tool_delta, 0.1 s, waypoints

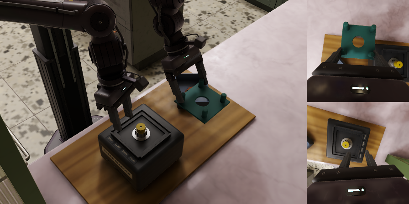R -73 674 550, 13 98 -14, -48 -6 -87, 44. L 121 686 674, 36 86 -37, -72 0 -70, 95. Base. Camera 904, 1 74 67, 100 -1 0

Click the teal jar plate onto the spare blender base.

R486521493498506504501 L493527493500500501490 B500500500
